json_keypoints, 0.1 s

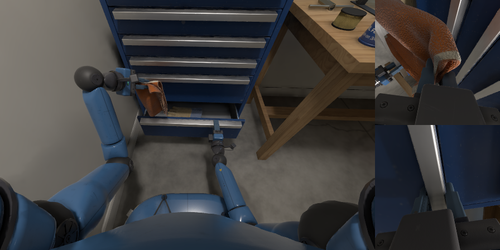R 597 -162 177, 100 -3 0, 0 0 100, 29. L 609 183 456, 63 -49 -60, 64 -11 76, 14. Base. Head 0 55. Camera 102 0 872, 57 0 -82, 0 -100 0
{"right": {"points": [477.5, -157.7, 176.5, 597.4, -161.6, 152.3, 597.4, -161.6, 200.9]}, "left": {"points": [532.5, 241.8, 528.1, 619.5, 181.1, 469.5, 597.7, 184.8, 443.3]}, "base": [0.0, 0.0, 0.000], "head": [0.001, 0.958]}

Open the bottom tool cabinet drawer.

{"right": {"points": [453.1, -158.4, 174.8, 573.1, -162.6, 165.3, 573.0, -162.6, 185.3]}, "left": {"points": [532.1, 241.7, 527.7, 617.4, 181.3, 467.2, 599.7, 184.3, 445.7]}}
